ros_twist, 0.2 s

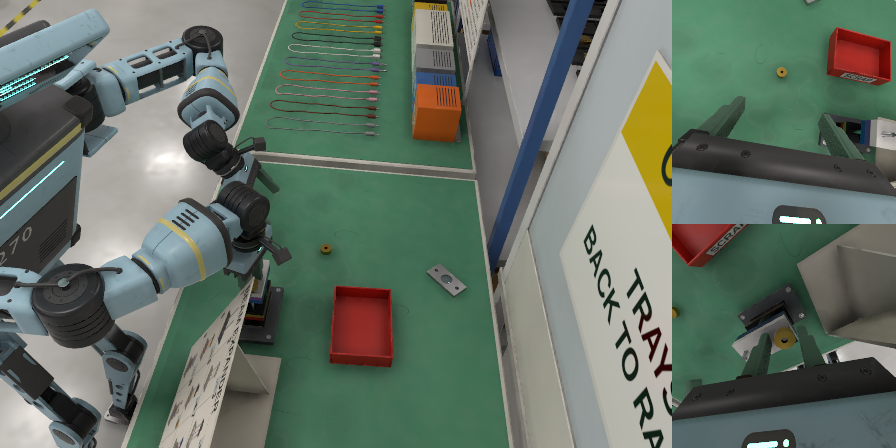R 518 92 160, 1 -1 -100, -5 -100 1, 37. L 456 317 158, 60 14 -79, 23 -97 0, 103. Base. Camera 874 -534 1041, -20 68 -71, 95 32 4

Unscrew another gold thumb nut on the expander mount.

right_twist: {linear: {x: -0.001, y: -0.002, z: 0.000}, angular: {x: 0.00, y: 0.00, z: 0.41}}
right_gripper: {position: 0.023}
left_twist: {linear: {x: 0.000, y: 0.000, z: 0.000}, angular: {x: 0.00, y: 0.00, z: 0.00}}
left_gripper: {position: 0.103}
cmd_vel: {linear: {x: 0.000, y: 0.000}, angular: {z: 0.00}}
